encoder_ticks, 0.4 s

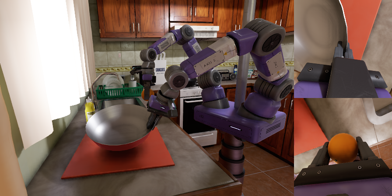R joints -4 18 -7 102 -21 57 -138, 455 -245 153, 7 1 -100, -57 -82 -5, 68. L joints -4 47 14 84 -14 37 -95, 579 -10 90, 24 -41 -88, -86 33 -39, 7. Torso joints 247. Camera 880 495 343, -48 -85 -23, -86 50 -3
2004,2257,1967,3207,1815,2692,477,68,2007,2580,2209,3000,1888,2465,972,7,247

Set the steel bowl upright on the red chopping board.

2004,2256,1968,3207,1815,2693,478,66,1886,2587,2076,3040,1774,2382,1070,0,247
